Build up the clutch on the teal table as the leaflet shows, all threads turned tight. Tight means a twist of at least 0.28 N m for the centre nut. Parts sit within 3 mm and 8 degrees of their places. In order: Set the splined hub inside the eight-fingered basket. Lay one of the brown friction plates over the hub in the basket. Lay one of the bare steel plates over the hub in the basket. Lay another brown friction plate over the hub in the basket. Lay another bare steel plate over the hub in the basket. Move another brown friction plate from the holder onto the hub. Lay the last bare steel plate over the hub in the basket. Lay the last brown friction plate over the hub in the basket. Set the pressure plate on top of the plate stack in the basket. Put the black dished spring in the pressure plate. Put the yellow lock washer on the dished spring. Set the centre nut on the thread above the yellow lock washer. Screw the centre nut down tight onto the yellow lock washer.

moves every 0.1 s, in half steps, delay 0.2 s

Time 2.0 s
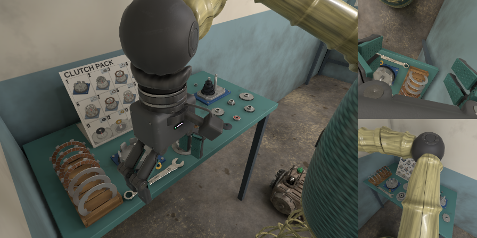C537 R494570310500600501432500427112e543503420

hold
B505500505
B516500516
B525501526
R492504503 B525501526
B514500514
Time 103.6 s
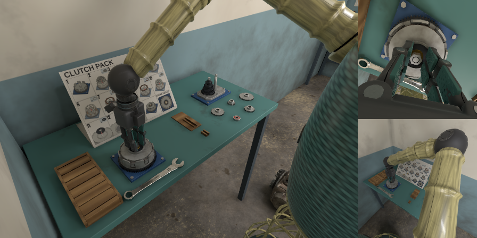C537 R461621384500600500542500591026e544501445

R500500500500394500500
R500500500498394501500
R501500497498394501500
R501502497500394500500e501532519
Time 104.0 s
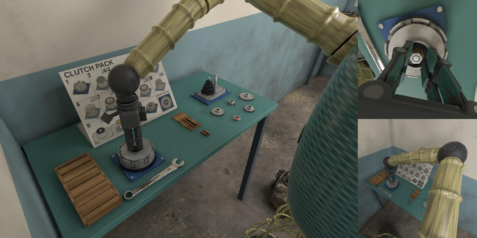C537 R461621384500600500462500592026e545511453

R500500500500396500500
R499500498500398500500
R500500500500398500500
R500500500500398500500
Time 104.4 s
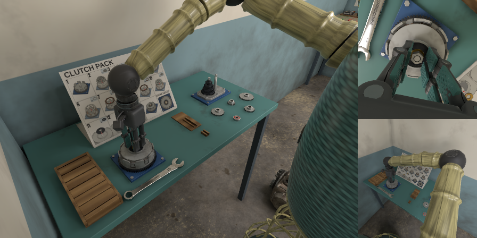C537 R461621384500600500407500537026e545519457

R500500500499398503500
R502500499498398501500
R500500500500398500500
R499502498500398500500
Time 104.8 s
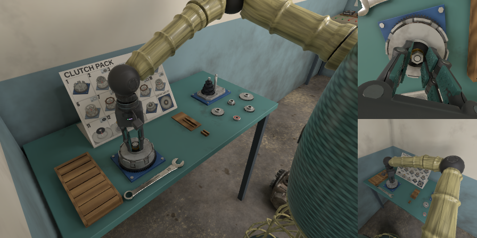C537 R461621384500600500408500461026e546525461

R499502498501398502500
R502500499501398502500
R503498501500400500500
R500500500500406500500
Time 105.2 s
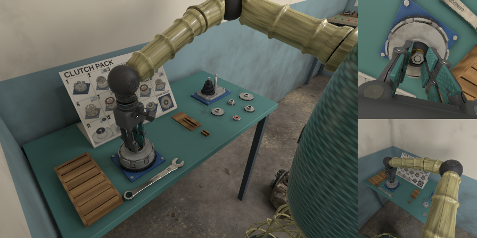C537 R461621383500600500453500412026e545530462

R499500498500420500500
R499500498500442500474
R500500500500472500500
hold
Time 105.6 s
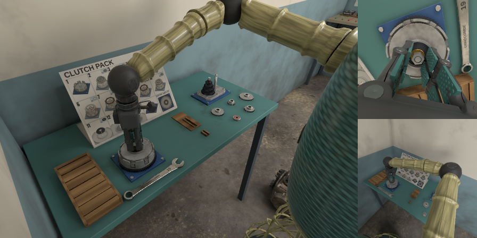C537 R461621384500600500520500402026e546534464

hold
hold
hold
R500500500500534500500
R500500500500570500500
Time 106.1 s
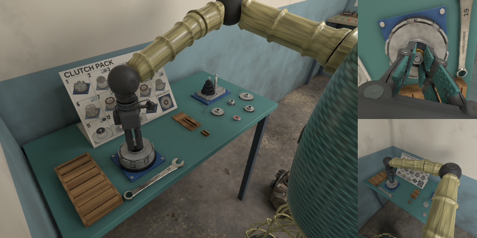C537 R461621383500600500524500403016e546534464

R500500500500590500500
R499500503502598499500
R499500503502600499500
R499500503500602500500
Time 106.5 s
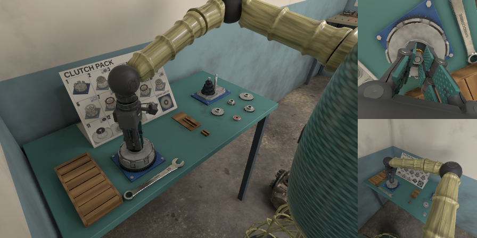C537 R461621383500600500471500404015e545531463

R499500503500602500500
R499500503502602499500
R499500503502602499500
R499498503502604499500
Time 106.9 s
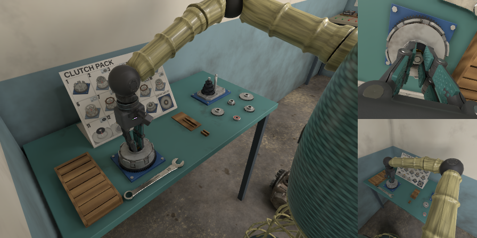C537 R461621383499600500413499451015e545525461

R499498503502602499500
R499498503501602497500
R499498503500602500500
R499498503500604500500
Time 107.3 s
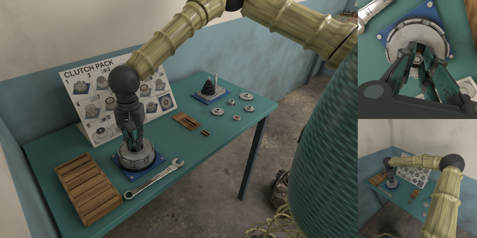C537 R461621383500600500401500517015e545521458

R499498503502606499500
R499498503502606499500
R499498503502608499500
R499498503502608499500e497452466
